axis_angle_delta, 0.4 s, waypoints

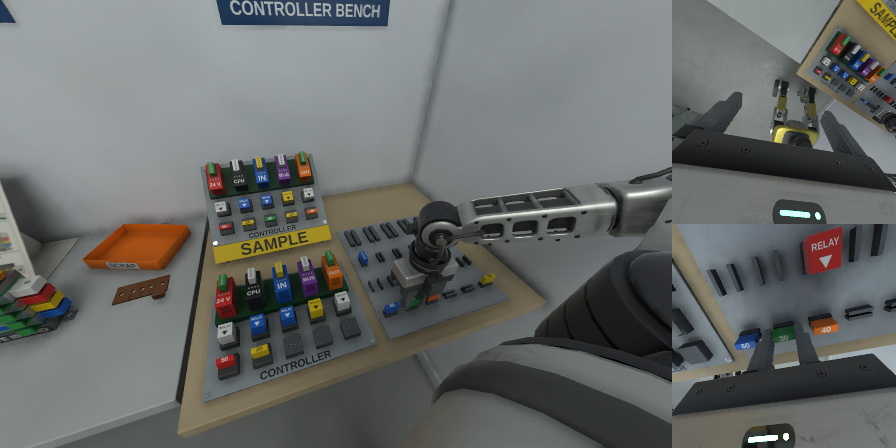R 257 -361 29, 0 0 -100, -31 -95 0, 28. L 364 174 472, 0 0 -100, 0 -100 0, 110. Base. Head -36 38. Camera 110 -50 477, 64 -46 -62, -58 -81 0

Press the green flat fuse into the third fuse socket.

right position: 0.0 0.0 1.2; rotation: -0.39 -0.69 -0.60 0.1; gripper: 0.1
base: 0.0 0.0 0.0
